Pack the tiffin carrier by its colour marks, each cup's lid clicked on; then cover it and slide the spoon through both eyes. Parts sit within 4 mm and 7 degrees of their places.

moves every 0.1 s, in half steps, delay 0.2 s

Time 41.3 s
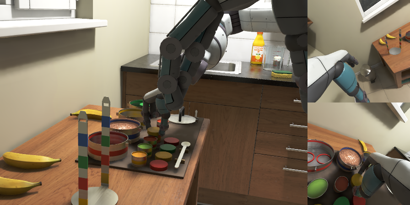C515 R505594527499600500435499576028t522524653i522590654m509555579e576504601 L525520339500600500599499489119t522514652i530370654m506370654e648490281

R500514500
R500512500
hold
hold
hold
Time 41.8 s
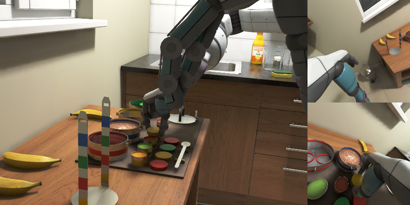C515 R505595527499600501435499576028t522524653i522590654m509555579e575505601 L525520339500600500599500489119t522514652i530370654m506370654e648490281

R500502500
R500496500
R500494500
R498492501
R498500501
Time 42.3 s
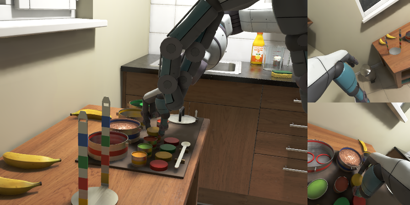C515 R505594527499600500435499576028t522524653i522590654m509555579e576505601 L525520339500600500599499489119t522514652i530370654m506370654e648490281

R500510500e497498499
R500514500
R500510500
hold
hold
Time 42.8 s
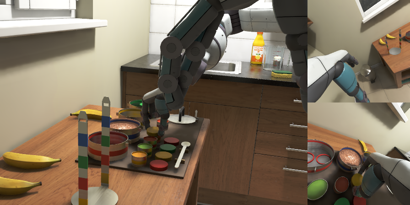C515 R505595527499600501435499576028t522524653i522590654m509555579e575504601 L525520339500600500599500489119t522514652i530370654m506370654e648490281

hold
R501502502
R501492502
R500476500
R500460500
R500454500e506474506
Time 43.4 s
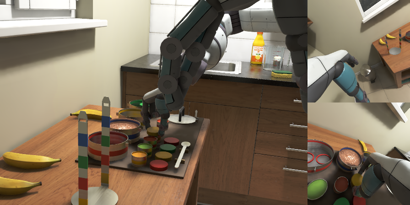C515 R505594527499600501435499576028t522524653i522590654m509555579e576504601 L525520339500600500599500489119t522514652i530370654m506370654e648490281

R500458500e503472503
R499472498e503486503
R497486499e500494500
R498498501
R500502500
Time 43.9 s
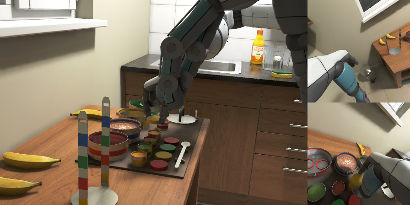C515 R505584527499600500435499576028t522524653i522590654m509555579e577499602 L525520339500600500599500489119t522514652i530370654m506370654e648490281

hold
hold
hold
R500502500
hold
hold
